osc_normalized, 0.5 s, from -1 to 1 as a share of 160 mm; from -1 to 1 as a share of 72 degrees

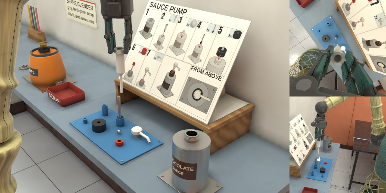R 682 -319 292, 1 0 -100, 0 -100 0, 32. Camera -241 -538 599, 88 14 -45, 15 -99 -2

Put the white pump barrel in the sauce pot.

[-0.350, -0.343, 0.061, -0.001, 0.000, -0.007, 0.49]
